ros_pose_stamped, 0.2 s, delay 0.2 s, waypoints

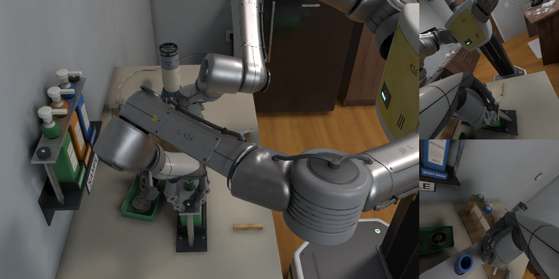R 619 -23 957, 0 1 -100, 53 -85 0, 18, tips 16 33 134, 26 67 135, 7 67 135, -11 46 60. L 621 230 958, 0 0 -100, 86 52 0, 17, tips 16 -34 134, 25 -68 135, 7 -68 135, -11 -47 60. Base. Camera 575 807 1638, 0 -75 -66, -100 2 -2
right_pose: {position: {x: 0.6194, y: -0.0226, z: 0.9570}, orientation: {x: -0.961, y: -0.278, z: -0.002, w: 0.003}}
right_gripper: {position: 0.0178}
right_thumb: {thumb_x: 0.0157, thumb_y: 0.0330, thumb_z: 0.1340}
right_index: {index_x: 0.0257, index_y: 0.0670, index_z: 0.1351}
right_middle: {middle_x: 0.0069, middle_y: 0.0670, middle_z: 0.1349}
right_ring: {ring_x: -0.0108, ring_y: 0.0462, ring_z: 0.0602}
left_pose: {position: {x: 0.6208, y: 0.2304, z: 0.9575}, orientation: {x: 0.491, y: 0.871, z: -0.002, w: 0.002}}
left_gripper: {position: 0.0172}
left_thumb: {thumb_x: 0.0159, thumb_y: -0.0343, thumb_z: 0.1340}
left_index: {index_x: 0.0253, index_y: -0.0676, index_z: 0.1352}
left_middle: {middle_x: 0.0065, middle_y: -0.0678, middle_z: 0.1346}
left_ring: {ring_x: -0.0110, ring_y: -0.0468, ring_z: 0.0602}
base: {forward: 0.0000, left: 0.0000, turn_left: 0.000}

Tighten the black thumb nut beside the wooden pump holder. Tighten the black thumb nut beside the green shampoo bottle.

right_pose: {position: {x: 0.6204, y: -0.0228, z: 0.9581}, orientation: {x: -0.947, y: -0.322, z: 0.002, w: 0.004}}
right_gripper: {position: 0.0177}
right_thumb: {thumb_x: 0.0157, thumb_y: 0.0320, thumb_z: 0.1340}
right_index: {index_x: 0.0257, index_y: 0.0682, index_z: 0.1351}
right_middle: {middle_x: 0.0069, middle_y: 0.0681, middle_z: 0.1350}
right_ring: {ring_x: -0.0108, ring_y: 0.0463, ring_z: 0.0601}
left_pose: {position: {x: 0.6203, y: 0.2309, z: 0.9576}, orientation: {x: 0.449, y: 0.894, z: -0.002, w: 0.001}}
left_gripper: {position: 0.0170}
left_thumb: {thumb_x: 0.0159, thumb_y: -0.0334, thumb_z: 0.1339}
left_index: {index_x: 0.0253, index_y: -0.0688, index_z: 0.1352}
left_middle: {middle_x: 0.0065, middle_y: -0.0690, middle_z: 0.1346}
left_ring: {ring_x: -0.0110, ring_y: -0.0469, ring_z: 0.0602}
base: {forward: 0.0000, left: -0.0002, turn_left: 0.000}
